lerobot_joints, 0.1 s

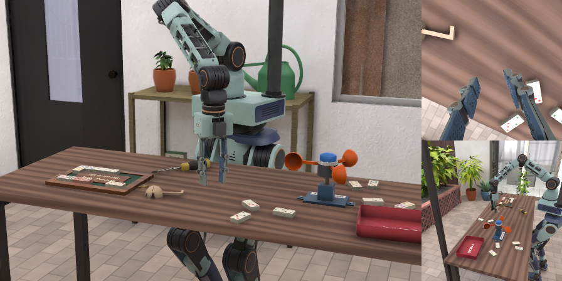R joints 2 58 51 92 -52 57 6, 490 283 80, 0 -1 -100, -87 49 0, 46. Torso joints 386. Base. Camera 1794 1245 590, -78 -58 -24, -60 80 0
{"j1.pos": 2.1, "j2.pos": 57.8, "j3.pos": 51.4, "j4.pos": 92.3, "j5.pos": -52.5, "j6.pos": 57.1, "j7.pos": 6.4, "grip.pos": 33, "t1.pos": 386.1, "forward.pos": 0.0, "left.pos": 0.0, "turn_left.pos": 0.0}

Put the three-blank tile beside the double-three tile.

{"j1.pos": 2.1, "j2.pos": 57.8, "j3.pos": 51.4, "j4.pos": 92.4, "j5.pos": -52.5, "j6.pos": 57.1, "j7.pos": 6.4, "grip.pos": 33, "t1.pos": 386.1, "forward.pos": -8.7, "left.pos": 30.5, "turn_left.pos": 0.0}
